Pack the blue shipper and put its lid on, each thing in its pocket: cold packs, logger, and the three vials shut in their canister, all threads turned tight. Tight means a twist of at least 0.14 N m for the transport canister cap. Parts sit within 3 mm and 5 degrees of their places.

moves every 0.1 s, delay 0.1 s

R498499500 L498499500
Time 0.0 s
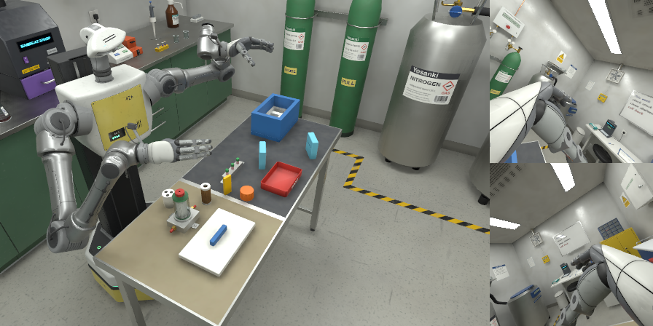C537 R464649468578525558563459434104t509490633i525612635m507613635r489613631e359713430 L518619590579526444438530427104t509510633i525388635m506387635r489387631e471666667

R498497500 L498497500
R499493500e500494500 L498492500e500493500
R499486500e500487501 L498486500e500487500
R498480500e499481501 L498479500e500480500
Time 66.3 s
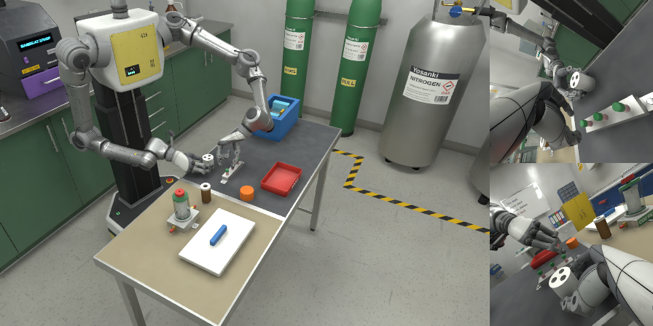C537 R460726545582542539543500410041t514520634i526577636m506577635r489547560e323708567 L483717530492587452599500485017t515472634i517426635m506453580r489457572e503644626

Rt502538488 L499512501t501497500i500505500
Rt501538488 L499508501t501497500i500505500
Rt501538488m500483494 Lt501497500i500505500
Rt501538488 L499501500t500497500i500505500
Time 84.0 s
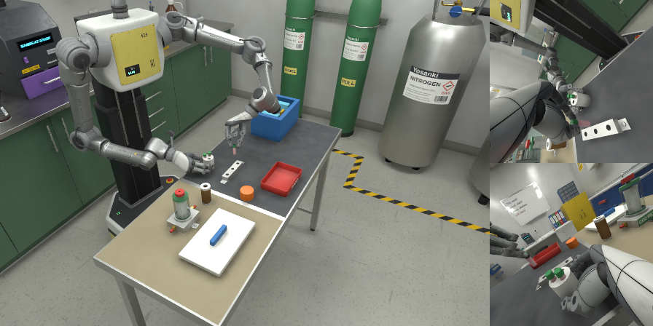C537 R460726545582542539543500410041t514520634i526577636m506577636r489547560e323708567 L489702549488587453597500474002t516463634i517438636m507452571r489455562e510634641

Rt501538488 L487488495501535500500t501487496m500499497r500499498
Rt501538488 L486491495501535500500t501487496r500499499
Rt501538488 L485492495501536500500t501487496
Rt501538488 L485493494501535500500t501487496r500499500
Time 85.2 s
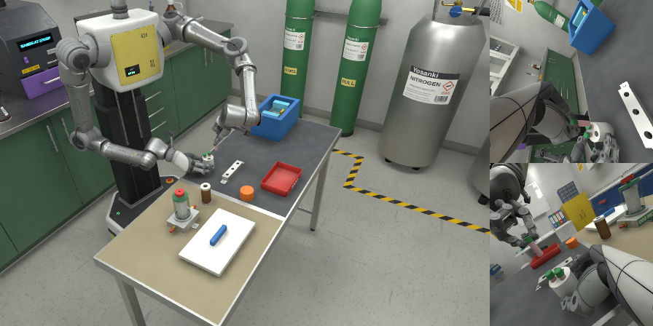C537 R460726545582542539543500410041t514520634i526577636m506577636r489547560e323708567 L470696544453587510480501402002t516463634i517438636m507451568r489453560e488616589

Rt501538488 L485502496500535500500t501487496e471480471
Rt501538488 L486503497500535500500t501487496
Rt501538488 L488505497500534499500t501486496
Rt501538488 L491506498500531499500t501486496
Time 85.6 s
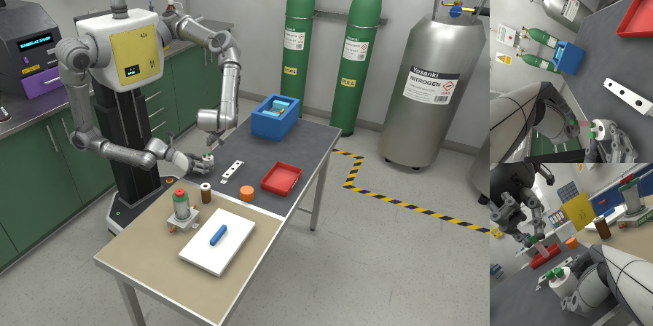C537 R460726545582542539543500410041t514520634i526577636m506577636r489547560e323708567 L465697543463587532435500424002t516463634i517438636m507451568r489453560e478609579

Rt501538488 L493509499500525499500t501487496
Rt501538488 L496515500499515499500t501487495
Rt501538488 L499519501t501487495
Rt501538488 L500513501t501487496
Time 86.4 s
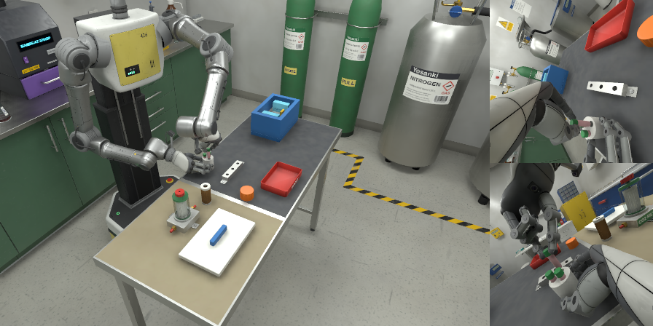C537 R460726545582542539543500410041t514520634i526577636m506577636r489547560e323708567 L463705542476588541415501447002t516463634i517438636m507451568r489453560e473611575

Rt501538488 Lt501487496
Rt501538488 L501500502t501487496
Rt501538488 Lt501487496
Rt501538488 Lt501487496
Rt501538488 Lt501487496
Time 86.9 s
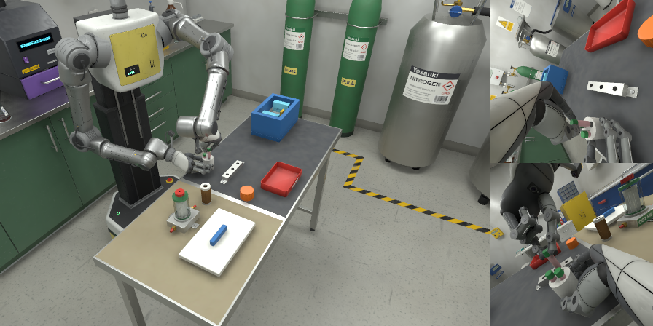C537 R460726545582542539543500410041t514520634i526577636m506577636r489547560e323708567 L464705543476588541415501447002t516463634i517438636m507451568r489453560e474611575

Rt501538488 Lt501487496
Rt501538488 Lt501487496
Rt501538488 L499499502t501487496
Rt501538488 L499500502t501487496
Rt501538488 L499501502t501487496
Rt501538488 L499503502t501487496
Rt501538488 L499504501t501487496
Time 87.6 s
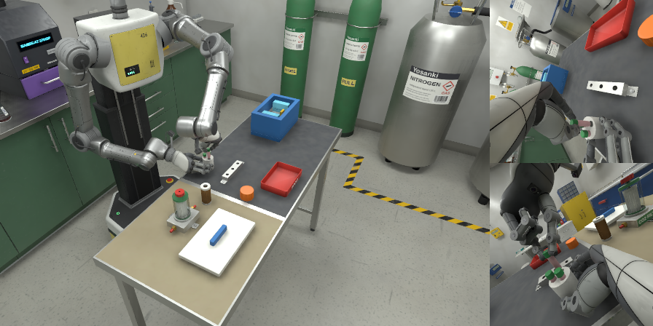C537 R460726545582542539543500410041t514520634i526577636m506577636r489547560e323708567 L463706543476588541415501447002t516463634i517438636m507451568r489453560e474611575

Rt501538488 L500505501t501487496
Rt501538488 L500505501t501487496
Rt501538488 L500505502t501487496
Rt501538488 L500505502t501487496
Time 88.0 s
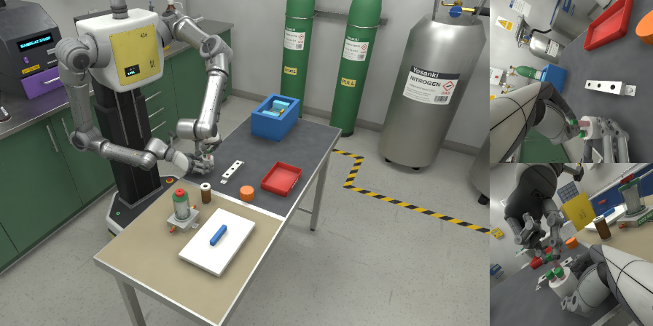C537 R460726545582542539543500410041t514520634i526577636m506577636r489547560e323708567 L463708543476588541415501447002t516463634i517438636m507451568r489453560e473613575

Rt501538488 L500505501499500499500t501487496
Rt501538488 L499504501t501487496
Rt501538488 L499504501t501487496
Rt501538488 L500504501t501487496
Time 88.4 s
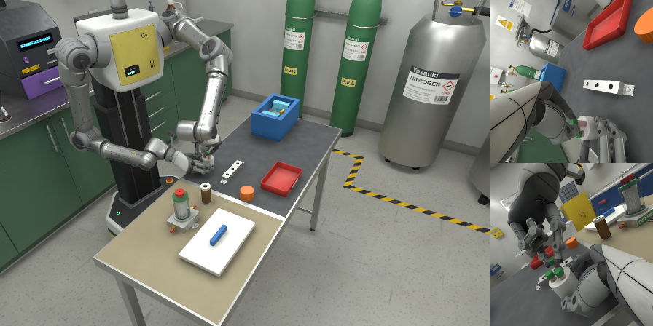C537 R460726545582542539543500410041t514520634i526577636m506577636r489547560e323708567 L463710543476588540415502447002t516463634i517438636m507451568r489453560e473615575

Rt501538488 L500505501t501487496
Rt501538488 L500505501t501487496
Rt501538488 L499505501t501487496
Rt501538488 L500504501t501487496
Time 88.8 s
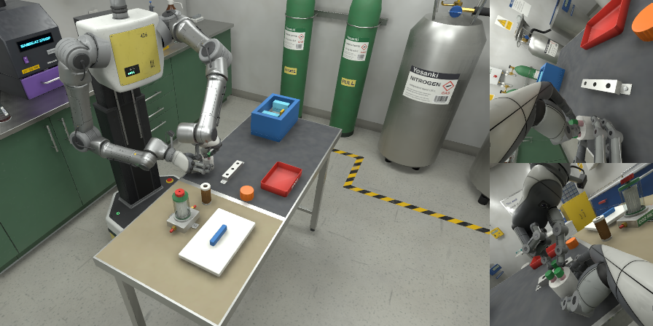C537 R460726545582542539543500410041t514520634i526577636m506577636r489547560e323708567 L463713543476588541415502447002t516463634i517438636m507451568r489453560e472616575

Rt501538488 L500504502t501487496
Rt501538488 L500503502t501487496
Rt501538488 Lt501487496
Rt501538488m500482493 Lt501487496
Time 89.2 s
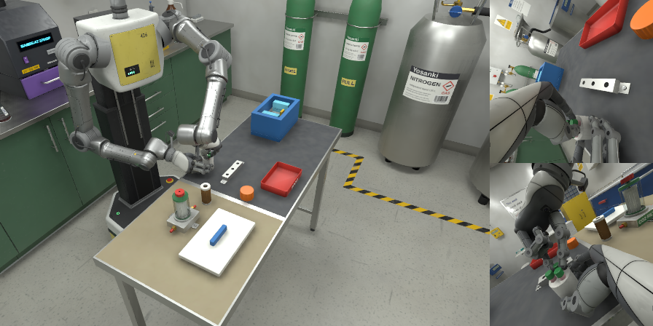C537 R460726545582542539543500410041t514520634i526577636m507577635r489547560e323708567 L463714543476588540415502447002t516463634i517438636m507451568r489453560e472617575

Rt501538488 Lt501487496
Rt501538488 Lt500487496i502513495
Rt501538488 Lt500494498i501506498
Rt501538488 L500499501t500501500i500499500
Rt501538488
Rt501538488
Rt501538488 Lt500501500i500499500
Rt501538488
Rt501538488 Lt499505500i499494500m500500501r500501501
Rt501538488 Lt499507500i499492500m500501505r500502505
Rt501538488 Lt499505500i499494500m500501504r500503507
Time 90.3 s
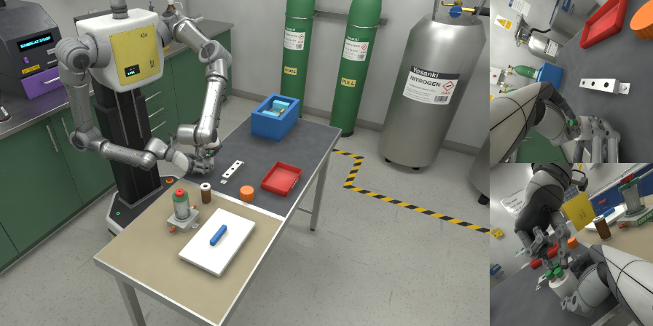C537 R460726545582542539543500410041t514520634i526577636m507577635r489547560e323708567 L463714543476588540415502447009t516467634i517432636m507451568r489454561e472617575

Rt501538488 Lm500501507r500502507
Rt501538488 L499497501t500499500m500499505r500501506
Rt501538488 L499488501500501500500t500503500i500497500
Rt502538488 L501478501t499506500i500494500m499500502
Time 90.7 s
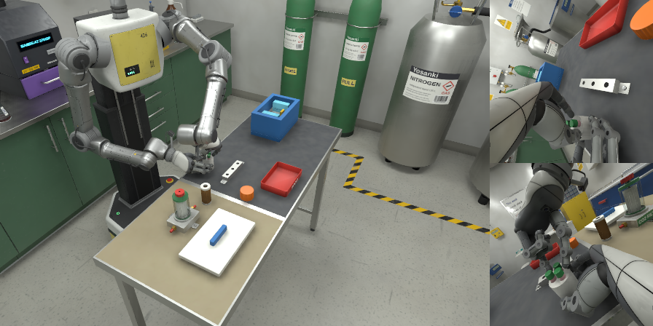C537 R460726545582542539543500410041t514520634i526577636m507577635r489547560e323708567 L463713543476588540415502447015t515471634i516428636m507452576r489457570e472616575

Rt502538488 L505474496497505499500t498510500i500491500m499500502r500500501
Rt502538488 L511475488494510497500t498511500i500489500
Rt502538488 L521480477491514496500t498511500i500489500m500500502
Rt502538488 L531485467490517496500t498511500i500489500
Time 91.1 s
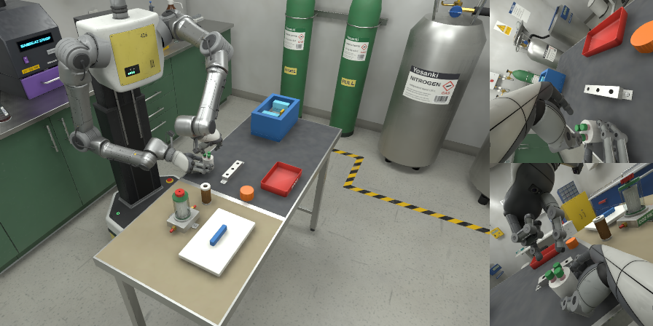C537 R460726545582542539543500410041t514520634i526577636m507577635r489547560e323708567 L467704539483591537410501456031t513482634i516416636m506452578r489457571e473606575

Rt502538488 L538490460489518497500t498511500i500489500m500501502
Rt502538488 L541495458488518497500
Rt502538488 L542501458487518497500
Rt502538488 L542505458487518498500
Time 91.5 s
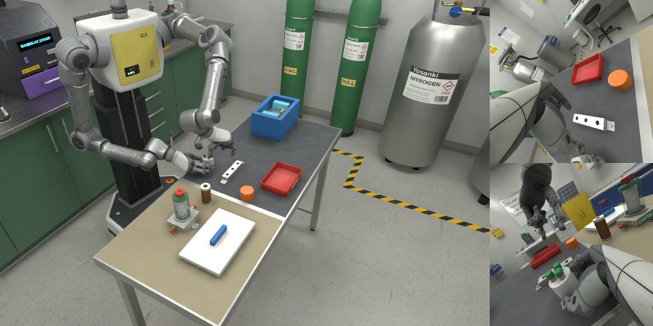C537 R460726545582542539543500410041t514520634i526577636m507577635r489547560e323708567 L483701522494596526402500479049t511494634i516404636m506453580r489457571e473604575

Rt502538488 L542511459486518499500
Rt502538488 L540516461486518499500
Rt502538488 L532523470487517500500
Rt502538488 L522526479488515500500
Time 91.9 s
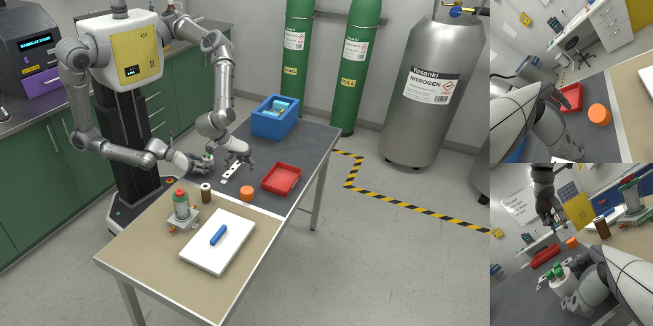C537 R460726545582542539543500410041t514520634i526577636m507577635r489547560e323708567 L500706504500600510400499505050t511495634i516404636m506453580r489457571e475612576

Rt502538488 L512525490491510500500
Rt502538488 L504522497
Rt502538488 L500514501
Rt502538488 L499506501
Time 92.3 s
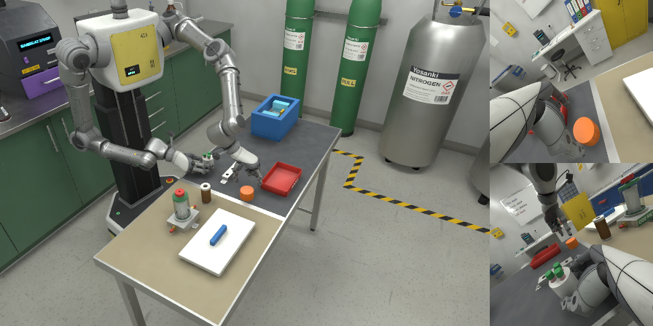C537 R460726545582542539543500410041t514520634i526577636m507577635r489547560e323708567 L505716500500600501401499516050t511495634i516404636m506453580r489457571e475619577

Rt502538488
Rt502538488
Rt502538488 L500500502t500501500i500499500
Rt502538488 L500504502t500498500i500502500
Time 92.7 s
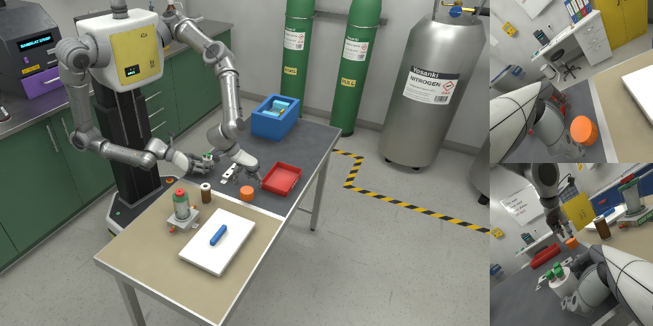C537 R460726545582542539543500410041t514520634i526577636m507577635r489547560e323708567 L505717500500600500401500516050t511495634i516404636m506453580r489457571e475619577

Rt503538488 L500510502
Rt503538488 L500514502499500500500
Rt503538488 L499515502t501497500i500503500
Rt503538488 L499512501
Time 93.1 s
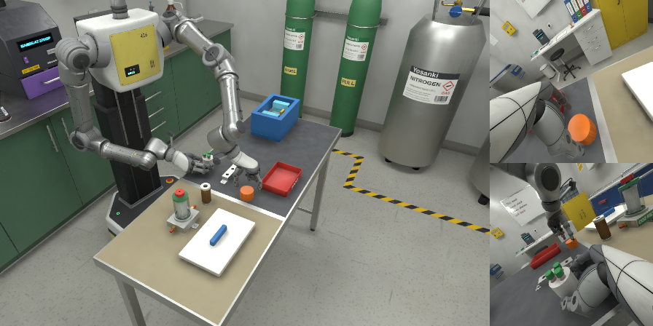C537 R460726545582542539543500410041t514520634i526577636m507577635r489547560e323708567 L505722500500600500401500516047t511493634i516406636m506453580r489457571e474623577

Rt503538488 L499508501i500503500
Rt503538488 Lt501497500i500503500
Rt503538488 L500501502
Rt503538488 Li500503500
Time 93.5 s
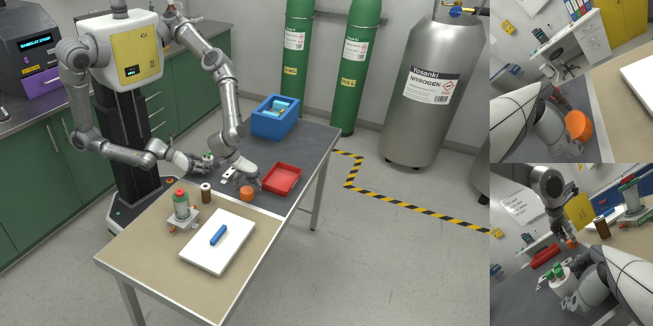C537 R460726545582542539543500410041t514520634i526577636m507577635r489547560e323708567 L505725500500600500401500516042t512490634i516410636m506453580r489457571e473626577

Rt503538488 L499499501t501498500i500503500
Rt503538488 Li500503500
Rt503538488 Lt500498500i500504500
Rt503538488 Lt501498500i500505500
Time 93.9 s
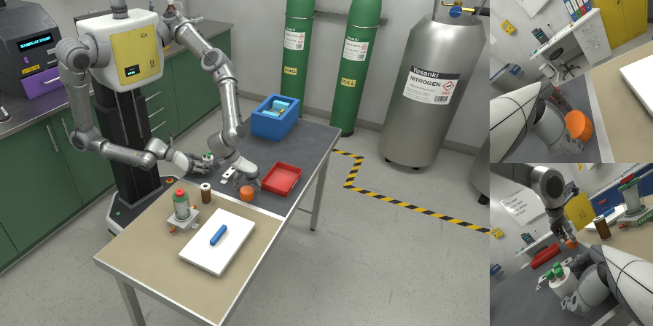C537 R460726545582542539543500410041t514520634i526577636m507577635r489547560e323708567 L505725500500600500401500516038t512487634i516414636m506453580r489457571e473626577

Rt503538488 Li500505500
Rt503538488 Lt501498500i500506500
Rt503538488 Lt501498500i500507500
Rt503538488m498482494 Lt500501500i500502499
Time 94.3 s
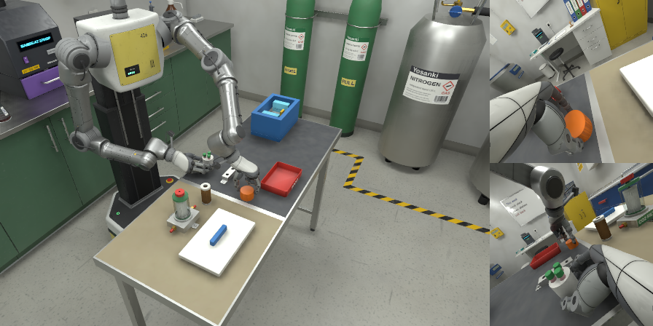C537 R460726545582542539543500410041t514520634i526577636m507577635r489547560e323708567 L505725500500600500401500516034t513486634i516419636m506453580r489457571e473626577

Rt503538488 Lt500490499i501512498m500500499r500500499
Rt503538488 L499492502500498500500t502476496i503523494m500500496r500500497
Rt503538488 L498478502500494500500t503465492i504532490
Rt503538488 L496465505500487500500t503466493m500500497r500500497
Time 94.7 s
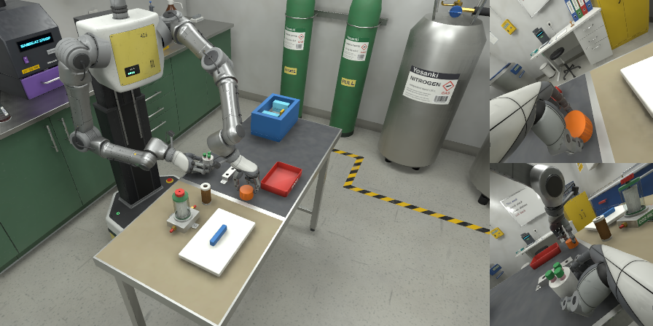C537 R460726545582542539543500410041t514520634i526577636m506577635r489547560e323708567 L504721500500600500401500513031t513484634i517422635m506453577r489457569e474623577

Rt503538488 L491457511500478500500t503466492i504533489m500500497r500500497
Rt503538488 L484458517500470500500t503466492m500500497r500500497
Rt503538488 L480463522501466500500t503466492m500500497r500499497
Rt503538488e501500499 L477470526501466501500t503466492m501500497r500499497e493483494
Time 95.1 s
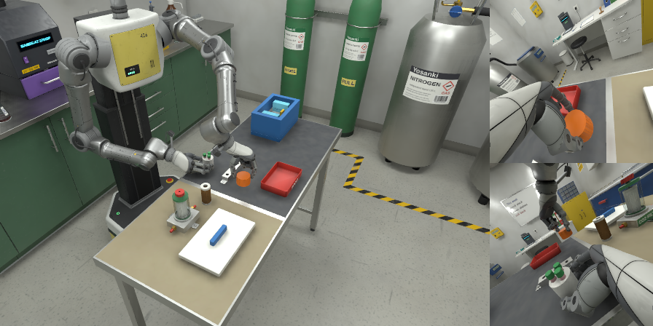C537 R460726545582542539543500410041t514520634i526577636m506577635r489547560e323708567 L499705506501600499403500475030t513484634i521422636m506453573r489456565e474611575

Rt503538488 L475476529501466501500t504466492m501500497r500499497
Rt503538488 L473480530501465501500t504466492m500500497r500499497
Rt503538488 L472484531501465501500t504466492m500500497
Rt503538488 L472487532502465501500t505466492m500499498r500499498
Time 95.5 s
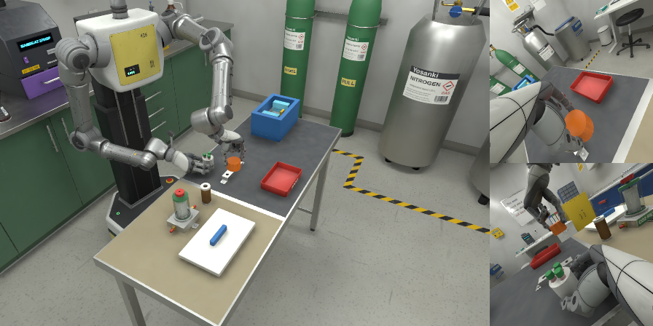C537 R460726545582542539543500410041t514520634i526577636m506577635r489547560e323708567 L488697517501600498427499432030t513484634i521422636m507453569r489455561e474605576

Rt503538488 L472491532502466501500t505466492m500499498r500499499
Rt503538488 L472493532501466501500
Rt503538488 L471496532501465501500
Rt503538488 L472498532501465501500
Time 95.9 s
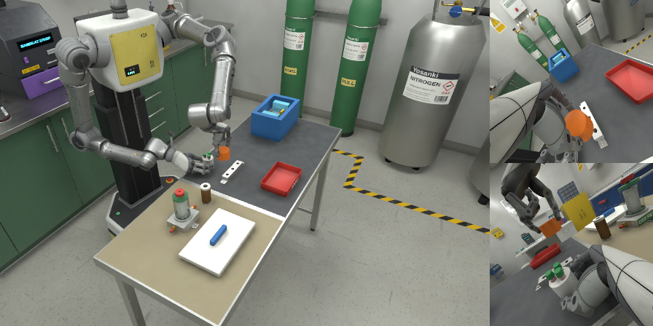C537 R460726545582542539543500410041t514520634i526577636m506577635r489547560e323708567 L476694530501600499467499406031t513484634i521422636m507452568r489454560e479605579

Rt503538488 L473501530501465501500
Rt503538488 L475503529501465501500
Rt503538488 L476506528500465502500
Rt503538488 L479510524500466502500
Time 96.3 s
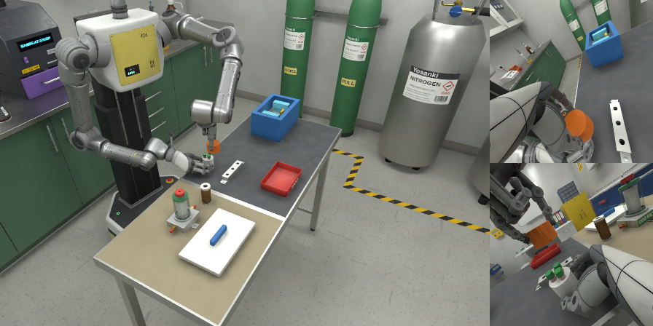C537 R460726545582542539543500410041t514520634i526577636m506577635r489547560e323708567 L466695541501600499516499401031t513484634i521422636m507452568r489454560e487609587

Rt503538488 L483513519500468502500t508466492
Rt503538488 L488515513501474501500t508466492
Rt503538488 L494517508500483501500t508466492e507514509
Rt503538488 L498514504500491501500t509466491
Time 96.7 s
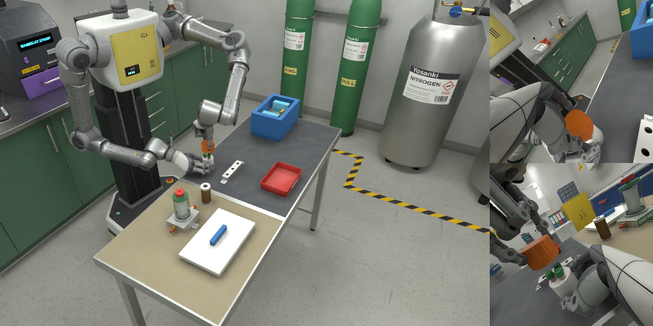C537 R460726545582542539543500410041t514520634i526577636m506577635r489547560e323708567 L461701546501600500550500413031t513484634i521422636m507452568r489454560e493615594

Rt503538488 L499507501t509466491
Rt503538488 Lt509466492i500534488
Rt503538488 Lt509467492
Rt503538488 Lt510467492
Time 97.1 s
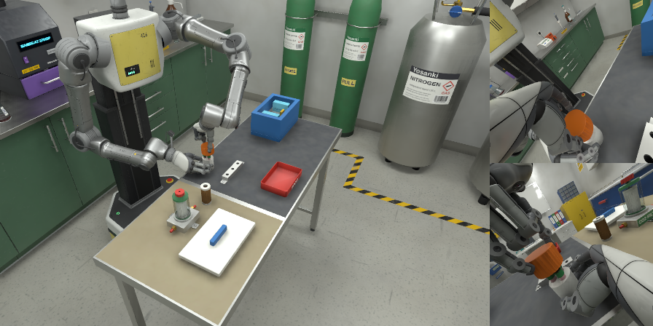C537 R460726545582542539543500410041t514520634i526577636m506577635r489547560e323708567 L460703546500600500553500415031t513484634i520421636m507452568r489454560e493616594

Rt503538488 L500501501499500501500t510466492i501533489
Rt502538488 L499505501499500503500t510466492
Rt502538488 L499509501499500503500t510466492
Rt502538488 L499511501t510466492
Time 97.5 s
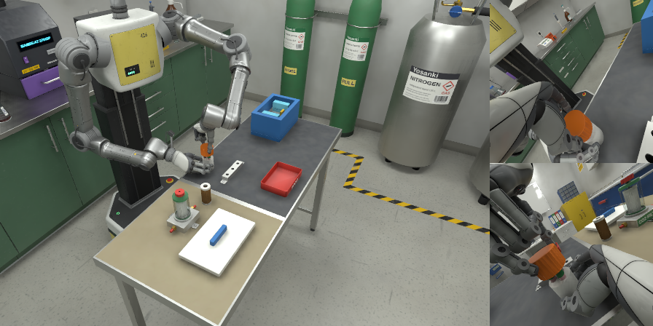C537 R460726545582542539543500410041t514520634i526577636m506577635r489547560e323708567 L460705546497600499553501415031t513484634i516421635m507452568r489454560e493618595

Rt502538488 L500511501t510466492
Rt502538488 L500509501t510466492
Rt502538488 L500506500t510466492
Rt502538488 L500504500t510466492
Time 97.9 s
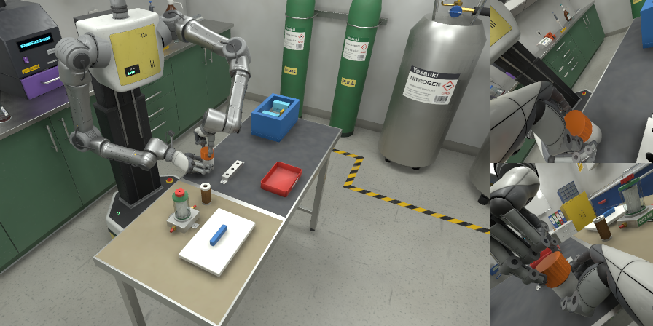C537 R460726545582542539543500410041t514520634i526577636m506577635r489547560e323708567 L460710546497600499553501415031t513484634i516421635m507452568r489454560e492621594

Rt502538488 L500503500t510466492
Rt502538488 L500502502t510466492
Rt502538488 Lt510466492
Rt502538488 L499501503t509466492
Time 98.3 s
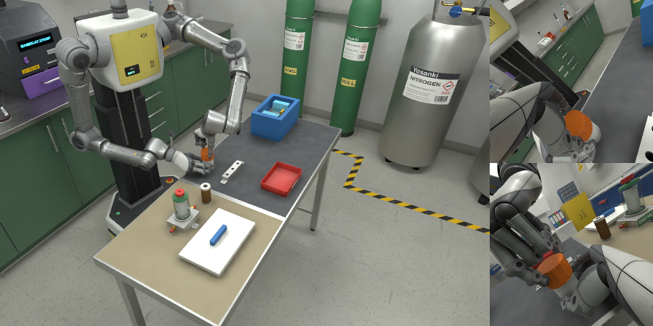C537 R460726545582542539543500410041t514520634i526577636m506577635r489547560e323708567 L460711546497600499553501415031t513484634i515421635m507452568r489454560e492622594

Rt502538488 L498500502t509466492
Rt502538488 L497500501t509466492
Rt502538488 L497500500t509466492
Rt502538488 L498500499t509466492
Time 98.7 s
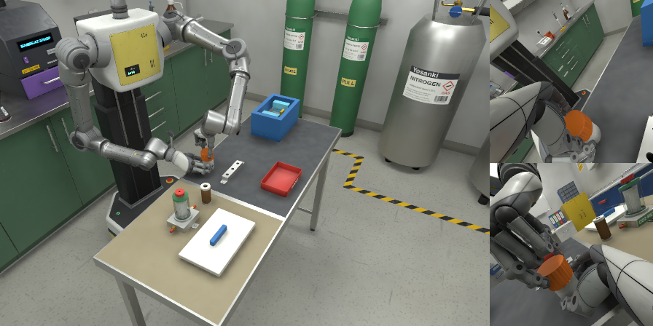C537 R460726545582542539543500410041t514520634i526577636m506577635r489547560e323708567 L460711546497600499553500415031t513484634i516421635m507452568r489454560e492622594

Rt502538488 L500500499t509466492
Rt502538488 L501500500t509466492
Rt502538488 Lt509466492
Rt502538488 L501500501t509466492
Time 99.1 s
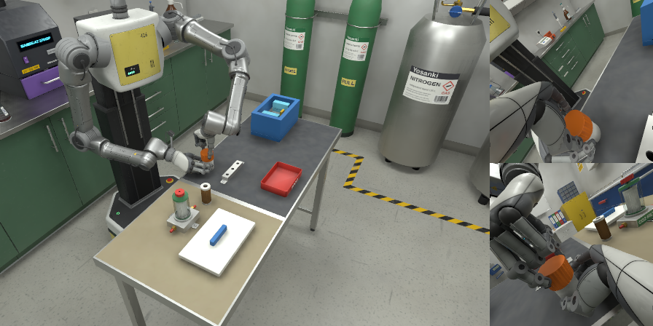C537 R460726545582542539543500410041t514520634i526577636m506577635r489547560e323708567 L460711546497600499553501415031t513484634i516421635m507452568r489454560e492622594

Rt502538488 L500500502t509467492
Rt502538488 L499501502t508467492
Rt502538488 Lt508466492
Rt502538488 Lt508466492
Rt502538488 Lt508466492
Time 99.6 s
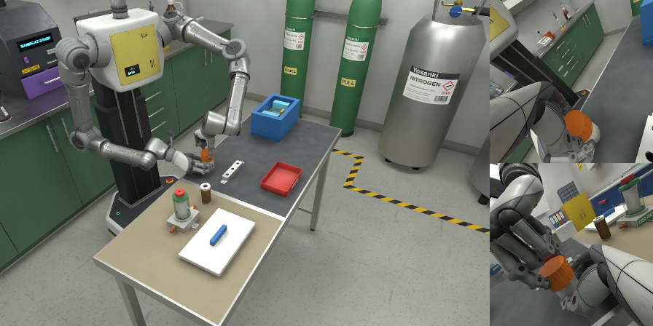C537 R460726545582542539543500410041t514520634i526577636m506577635r489547560e323708567 L460712546497600499553500415031t513484634i516421635m507452568r489454560e492622594

Rt502538488 Lt508466492
Rt502538488 Lt508466492
Rt502538488 L500500501500510500500t508466492
Rt502538488 L500500501500530500500t508466492
Rt502538488 L500500500500546500500t508466492
Rt502538488 L499500500500552500500t507467492
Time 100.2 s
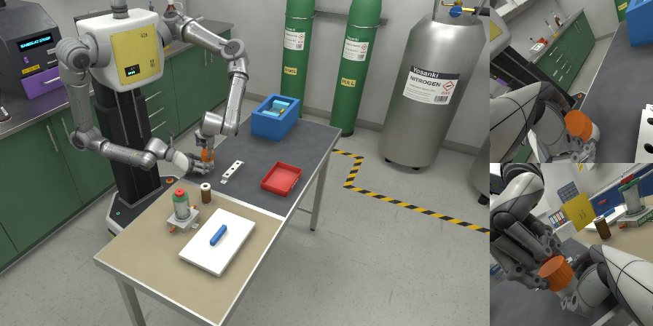C537 R460726545582542539543500410041t514520634i526577636m506577635r489547560e323708567 L461712547496600499528500404031t513484634i516421635m507452568r489454560e488620589

Rt502538488 L500500500500554499500
Rt501538488 L500500500500554499500
Rt501538488 L500500500500554499500
Rt501538488 L500500500500554499500e486473488
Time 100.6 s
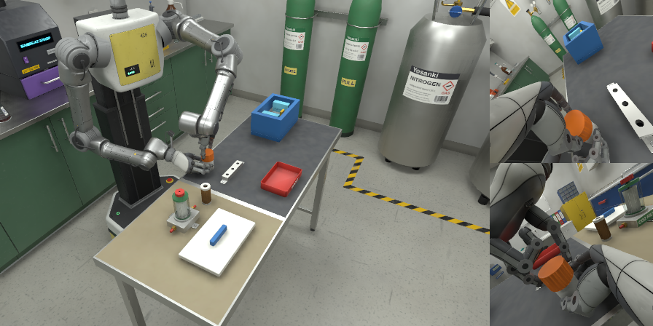C537 R460726545582542539543500410041t514520634i526577636m506577635r489547560e323708567 L461712547497600502454500411031t513483634i516421635m507452567r489454560e481611582

Rt501538488 L500500500500554499500
Rt501538488 L499500499501554500500
Rt501538488 L499500499501554500500
Rt501538488 L499500500500554500500
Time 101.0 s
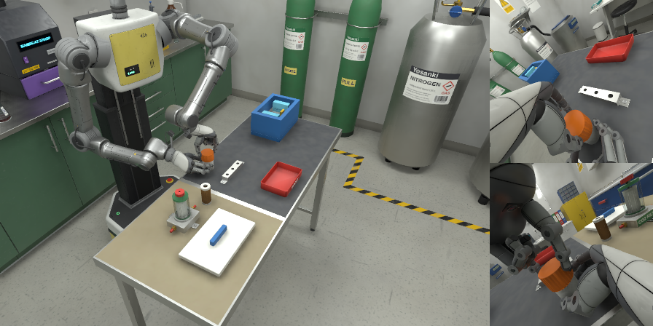C537 R460726545582542539543500410041t514520634i526577636m506577635r489547560e323708567 L461712546499600504405501468031t513483634i515421635m507452567r489454560e478600579

Rt501538488 L499500500499554500500
Rt501538488 L499500500499554500500
Rt501538488 L499500500500554500500
Rt501538488 L498500500500554500500
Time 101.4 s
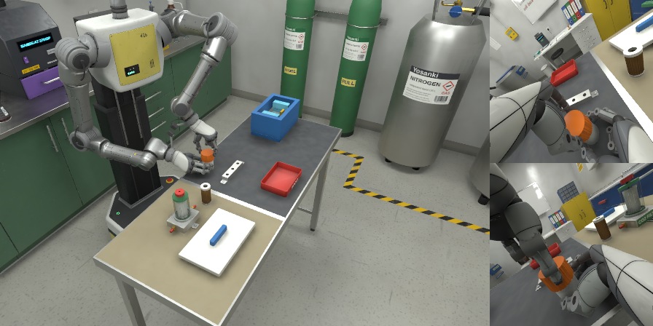C537 R460726545582542539543500410041t514520634i526577636m506577635r489547560e323708567 L462712546502600503410501543031t513483634i515421635m507452567r489454560e479590581

Rt501538488 L498500500500553500500
Rt501538488 L498500501500553501500e526491527
Rt501538488 L498500501500554501500e542504543
Rt501538488 L499500502499554501500e546511550
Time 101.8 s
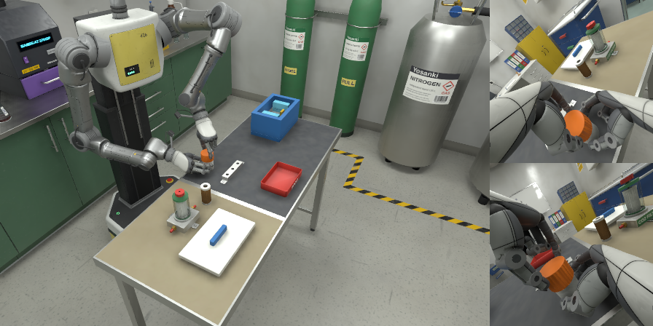C537 R460726545582542539543500410041t514520634i526577636m506577635r489547560e323708567 L461712545504600502465500594031t513484634i515421635m507452567r489454560e488586592

Rt501538488 L500500502499543501500e533510539
Rt501538488m500483494 L500500502499523501500
Rt501538488 L499499501499507501500
Rt501538488
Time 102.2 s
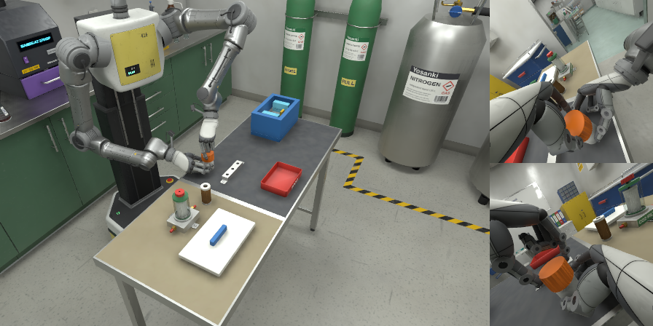C537 R460726545582542539543500410041t514520634i526577636m506577635r489547560e323708567 L461712545504600499514500599031t513484634i515421635m507452567r489454560e496588602

Rt501538488 L499500500t505467492
Rt501538488 Lt505467492
Rt501538488 Lt503473494i504527492
Rt501538488 L499499501501500502500t501489499i501511498
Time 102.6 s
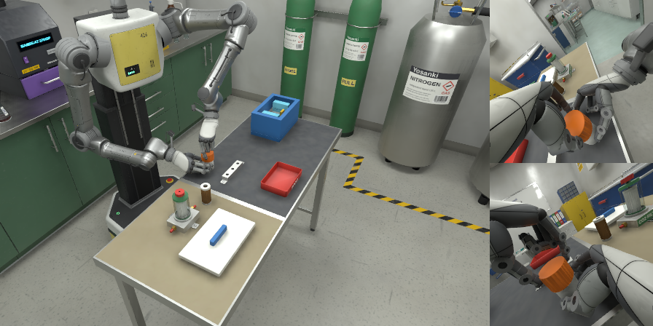C537 R460726545582542539543500410041t514520634i526577636m507577635r489547560e323708567 L461712545503600499514501599031t513484634i515421635m507452567r489454560e497588602

Rt501538488 L499498501501500503500t500501500i500499500e502500503
Rt501538488 L499498501501500503500e503501504
Rt501538488 Le502501503
Rt501538488 Lt500501500i501500500
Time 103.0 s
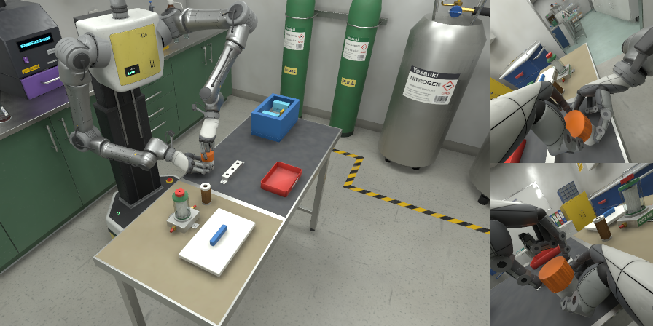C537 R460726545582542539543500410041t514520634i526577636m507577635r489547560e323708567 L461712545500600500514500599034t513486634i515419635m507452567r489454560e497588604

Rt501538488 L500499500500498500500t500502500i501498500
Rt501538488 L500499500500480500500t499505500i500493500m500501503r500501503e512519513
Rt501538488 L500499500500459500500t499506500i500490500m500501507r500501506
Rt501538488 L501500502500448500500m500502508r500501506
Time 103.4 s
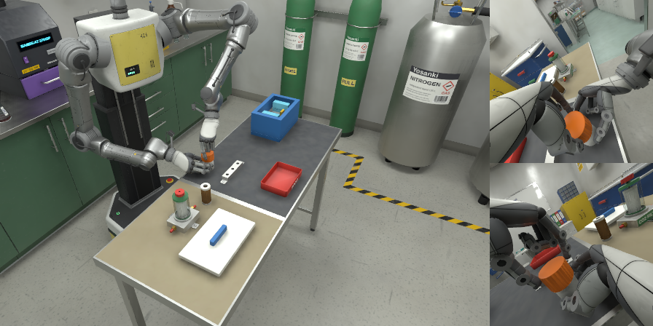C537 R460726545582542539543500410041t514520634i526577636m507577635r489547560e323709567 L461712545499600500495500600040t512489634i515414636m507453569r489455562e501595607

Rt501538488 L500500502500446499500t500501500i501497500m500500507r500501506e496534487
Rt501538488e501499497 L499500501500445499500t501498500m500500505r500501505e486528474
Rt501538488 L499499500500445499500m500499504r500501504
Rt501538488 L499499500500445499500
